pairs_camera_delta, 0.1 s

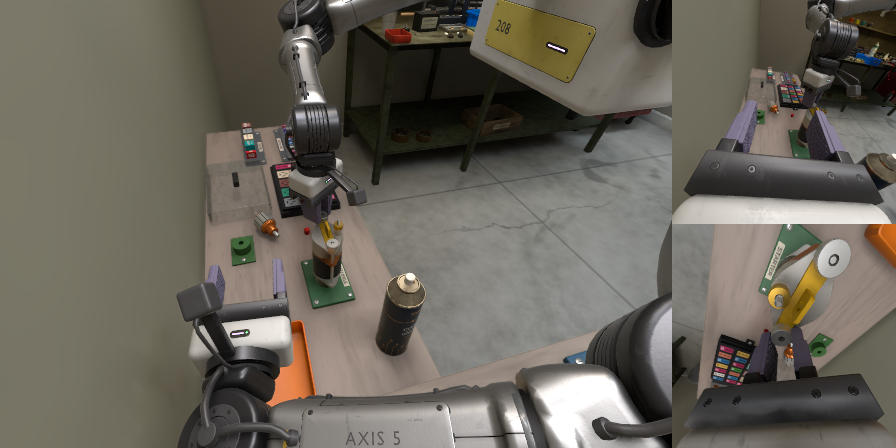R -37 -26 639, -3 72 69, -58 55 -60, 21. L -107 67 395, -15 -68 72, 99 -9 13, 62. Base. Camera 591, 3 -73 -69

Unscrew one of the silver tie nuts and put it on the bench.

R: position x=-2 y=+3 z=-3 rotation rx=+0.6 ry=-16.3 rz=-15.5 grip=+10 | L: position x=+0 y=+0 z=+0
